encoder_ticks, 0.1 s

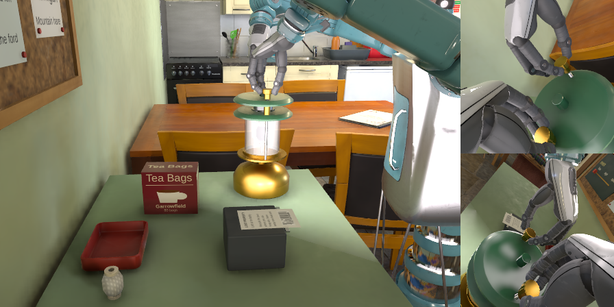R joints 116 37 -91 92 123 -67 -32, 488 -82 303, 0 -1 -100, 7 100 -1, 18, tips 14 30 124, 24 63 126, 6 63 125. L joints 127 28 -97 119 79 -72 77, 449 29 289, 0 -1 -100, -94 33 0, 20, tips 15 -29 125, 25 -63 126, 7 -65 125. Torso joints 274. Base. Camera 312 959 441, 23 -92 -32, -97 -24 0
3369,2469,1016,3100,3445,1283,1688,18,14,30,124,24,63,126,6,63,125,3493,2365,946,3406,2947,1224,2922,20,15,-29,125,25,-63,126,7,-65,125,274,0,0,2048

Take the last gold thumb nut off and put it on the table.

3365,2466,1020,3093,3449,1276,1674,3,15,40,121,23,57,124,6,59,124,3494,2363,945,3407,2946,1219,2934,4,15,-30,124,23,-61,125,6,-65,125,274,0,0,2048
